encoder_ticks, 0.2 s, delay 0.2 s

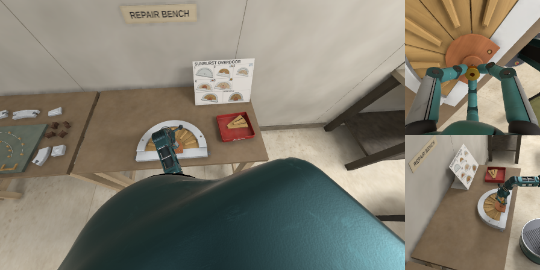R joints 13 11 87 -12 -60 -161, 498 -117 920, 0 0 -100, -87 49 0, 22, tips 0 -20 151, 17 10 150, -16 9 150. Torso joints 842. Base. Head -37 61. Camera 83 -40 1720, 39 -30 -87, -60 -80 0
2196,2178,3034,1912,1367,212,22,0,-20,151,17,10,150,-16,9,150,842,0,0,2048,1625,2736

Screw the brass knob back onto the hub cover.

2192,2176,3024,1900,1381,219,33,0,16,125,-24,-16,109,25,-15,112,842,0,0,2048,1625,2736
